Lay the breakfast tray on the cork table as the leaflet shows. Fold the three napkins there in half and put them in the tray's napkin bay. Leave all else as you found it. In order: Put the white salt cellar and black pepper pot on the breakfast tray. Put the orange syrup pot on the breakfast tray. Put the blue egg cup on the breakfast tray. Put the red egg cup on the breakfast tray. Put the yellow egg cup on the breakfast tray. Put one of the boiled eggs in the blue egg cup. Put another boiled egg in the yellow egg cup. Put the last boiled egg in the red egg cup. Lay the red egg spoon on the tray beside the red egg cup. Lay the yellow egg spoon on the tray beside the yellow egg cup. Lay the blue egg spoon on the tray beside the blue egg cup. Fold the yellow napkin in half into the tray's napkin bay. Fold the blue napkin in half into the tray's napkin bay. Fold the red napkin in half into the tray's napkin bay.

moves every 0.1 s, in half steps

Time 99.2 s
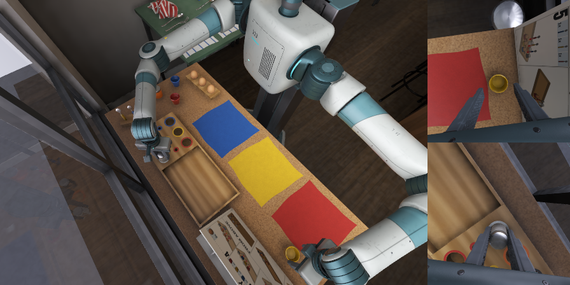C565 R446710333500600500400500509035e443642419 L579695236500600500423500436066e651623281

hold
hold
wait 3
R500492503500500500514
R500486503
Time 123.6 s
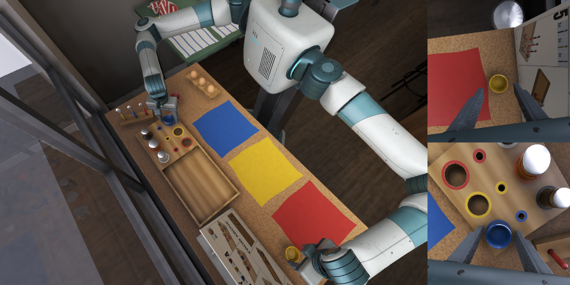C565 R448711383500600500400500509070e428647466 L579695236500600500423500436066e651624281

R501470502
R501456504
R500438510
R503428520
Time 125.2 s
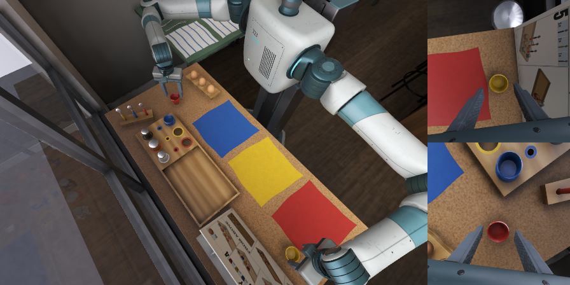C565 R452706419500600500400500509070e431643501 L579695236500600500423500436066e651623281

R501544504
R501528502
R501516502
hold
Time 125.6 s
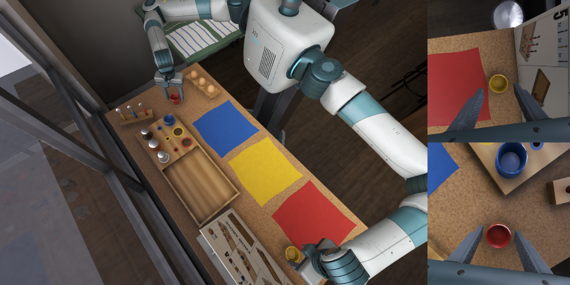C565 R452712419500600500400500509070e432647501 L579695236500600500423500436066e651623281

hold
R500498503
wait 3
R501498502498500501497
hold
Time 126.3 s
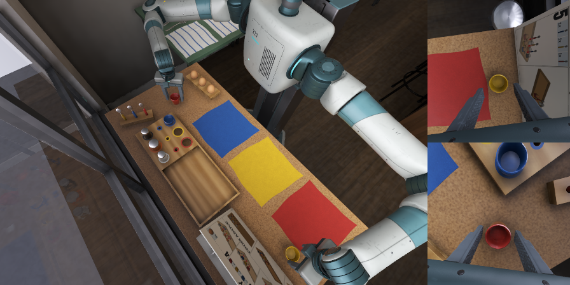C565 R451713419500600500400500509070e432647502 L579695236500600500423500436066e651623281

hold
hold
hold
hold
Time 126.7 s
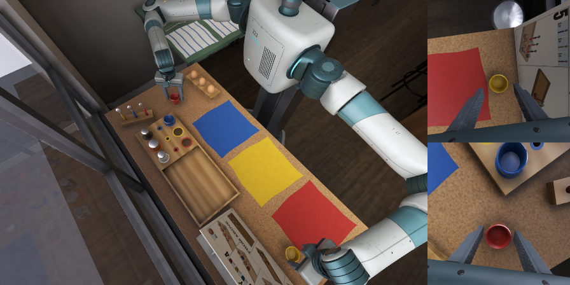C565 R452713419499600500400499509067e432647502 L579695236500600500423500436066e651623281

R500500503499500498497
hold
R500500503500500500497
hold
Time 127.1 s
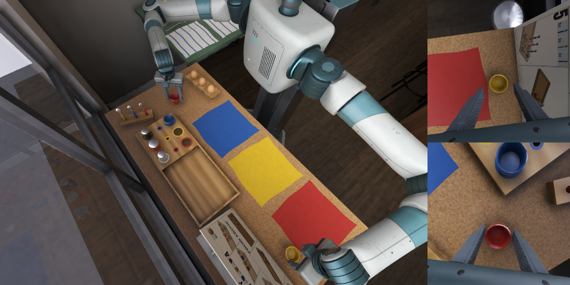C565 R451713419500600499400500509061e432647502 L579695236500600500423500436066e651623281

R501498502500500500497
hold
R501498502500500500497
hold
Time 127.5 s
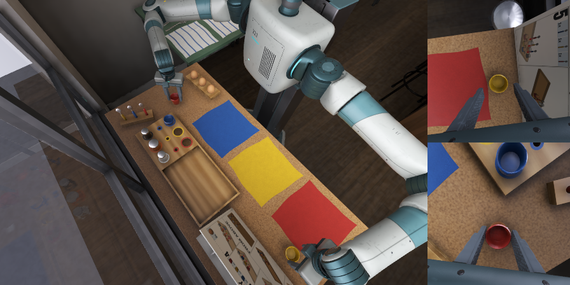C565 R451713419500600500400500509055e432647502 L579695236500600500423500436066e651623281

R500498503500500500497
hold
R500498503500500500497
hold
R501500502500500500497
R501500502500500500497
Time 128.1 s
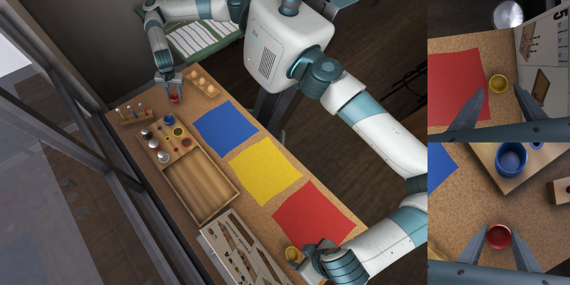C565 R451713419500600500400500509051e432647502 L579695236500600500423500436066e651623281

R501498502500500500497
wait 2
R502494503
R501486504
R500474503
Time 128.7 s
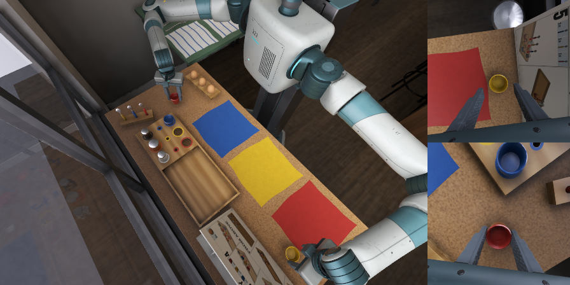C565 R451712419500600500400500509051e432647502 L579695236500600500423500436066e651623281

R500460503
R501444502
R503432498e490462493
R508424481e485458471
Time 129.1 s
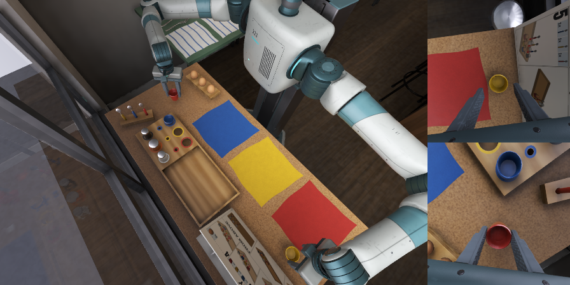C565 R452702419500600500400500509051e431642501 L579695236500600500423500436066e651623281

R515426461e482462443
R523444432e479472413
R529466410
R534484396
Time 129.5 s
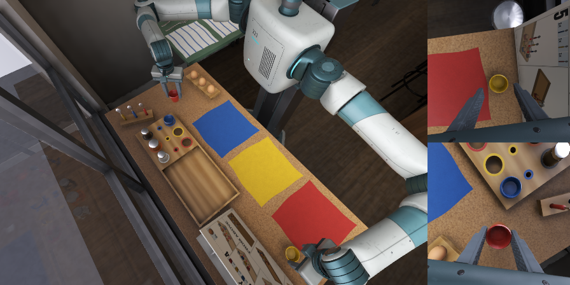C565 R455694407500600500400500509051e427637489 L579695236500600500423500436066e651623281

R536492392
R536496392
R537496394
R536496392
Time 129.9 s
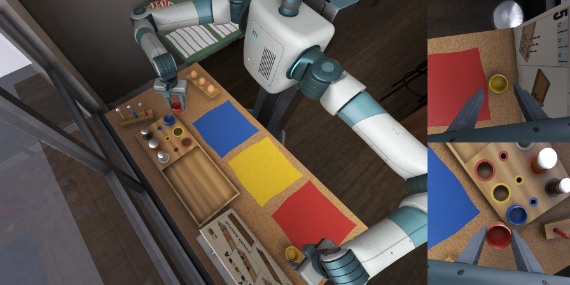C565 R461693389500600501400500509051e427637468 L579695236500600500423500436066e651623281

R536496392
R536498392
R536498392
R535498395
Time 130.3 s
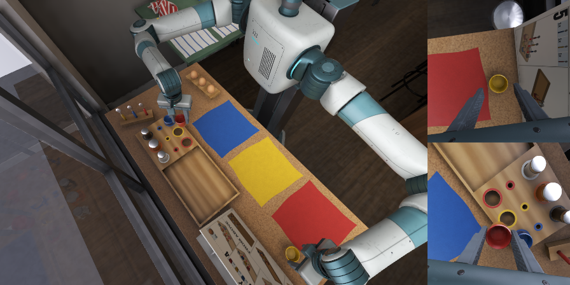C565 R467693370500600501400500509051e430638448 L579695236500600500423500436066e651623281

R533500399
R528514415
R523530435
R512542460
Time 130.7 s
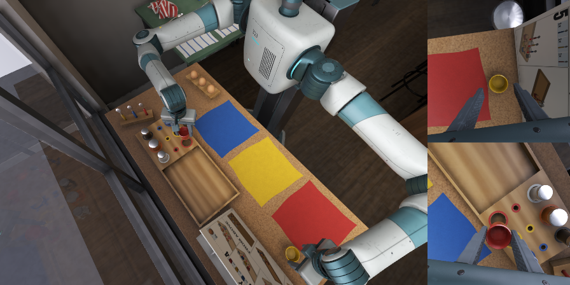C565 R471697356500600501400500510051e435639433 L579695236500600500423500436066e651623281

R507544482
R502536496
R502524499
hold
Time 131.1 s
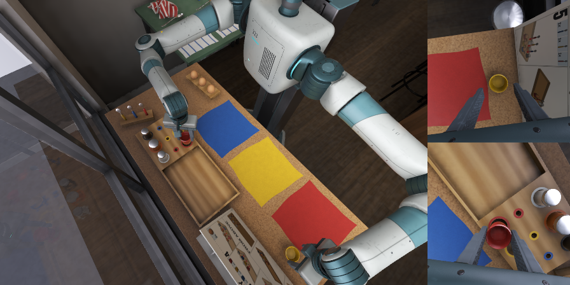C565 R472703354500600500400500509051e437643431 L579695236500600500423500436066e651623281

R501504502498498501500
hold
hold
hold
hold
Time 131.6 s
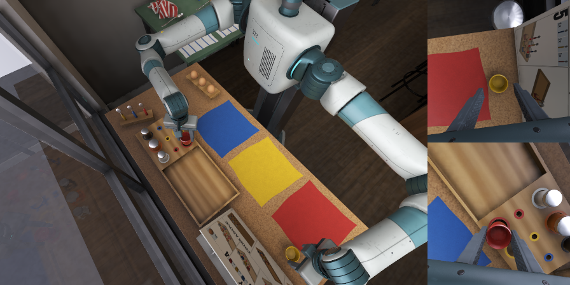C565 R472703354500600500400500509051e437643431 L579695236500600500423500436066e651623281

R500500503
R498504501
R498506501
R498508501
R500508503
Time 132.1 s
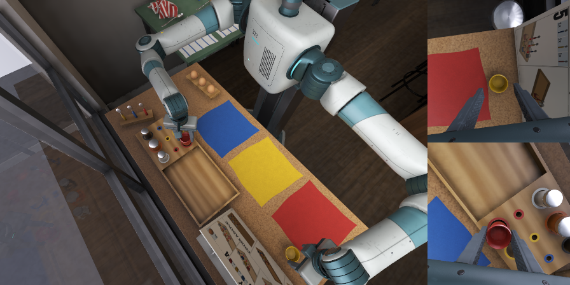C565 R471704354500600500400500509051e437644432 L579695236500600500423500436066e651623281

R500510503
R500512503
R501514502
R501516502
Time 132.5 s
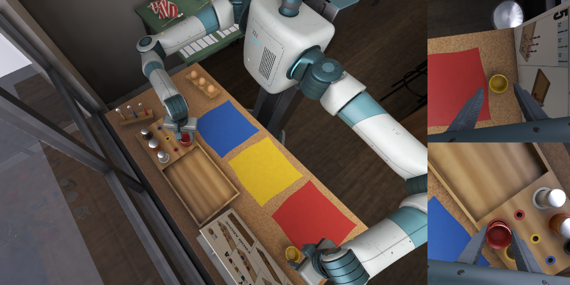C565 R471706354500600500400500509051e437645432 L579695236500600500423500436066e651623281

R501516502
R501516502e502504499
R500514503
R500510503
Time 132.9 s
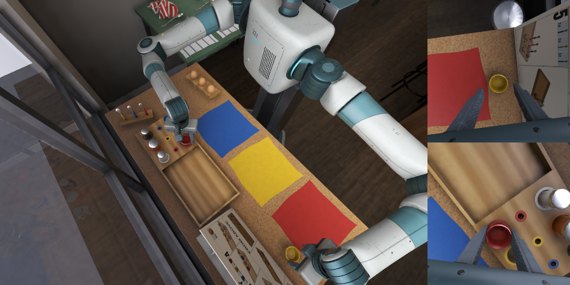C565 R471709354500600500400500509051e437646432 L579695236500600500423500436066e651623281

R501508504
hold
hold
hold
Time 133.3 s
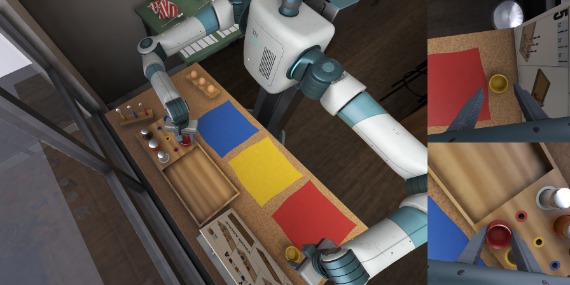C565 R471711354500600500400500509051e437647432 L579695236500600500423500436066e651623281

R501498502500500500514
hold
hold
hold
R500498503
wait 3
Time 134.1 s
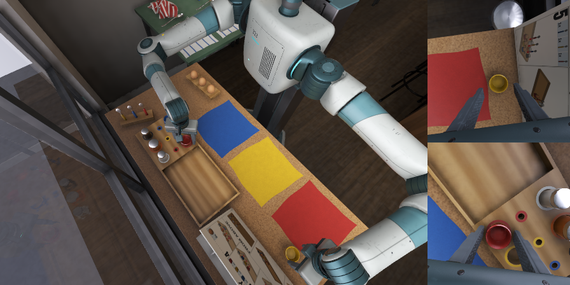C565 R471711354500600500400500509065e437647432 L579695236500600500423500436066e651623281

R501492502
R501484502
R501470502
R501456504
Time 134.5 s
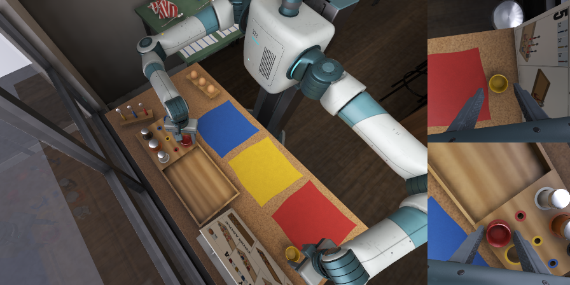C565 R471708354500600500400500509065e437646432 L579695236500600500423500436066e651623281

R499438506
R497426512
R492426539
R483440571
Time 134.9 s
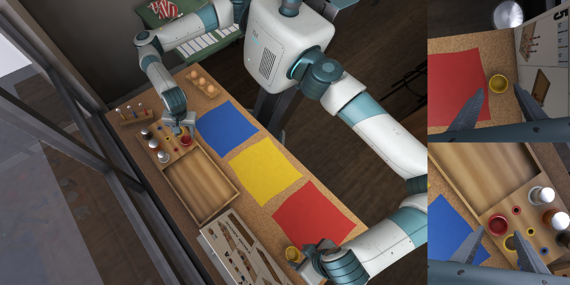C565 R470697357499600500400499509065e436640433 L579695236500600500423500436066e651623281

R474462601
R470482619
R468496625
R467500628
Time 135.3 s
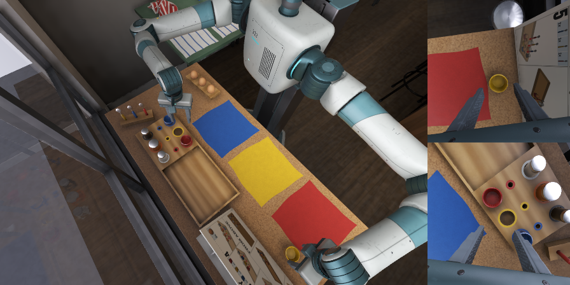C565 R465693376499600499400499509065e430638449 L579695236500600500423500436066e651623281

R467502628502502499500e477498628
R468502630
R468502630
R468502630502500499500
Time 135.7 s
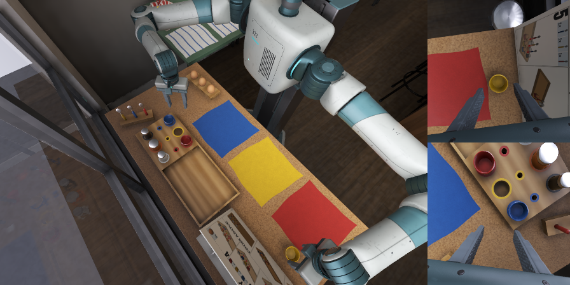C565 R460694397500600499400500509065e427638472 L579695236500600500423500436066e651623281

R467502628
R467502628
R468502625
R469502621
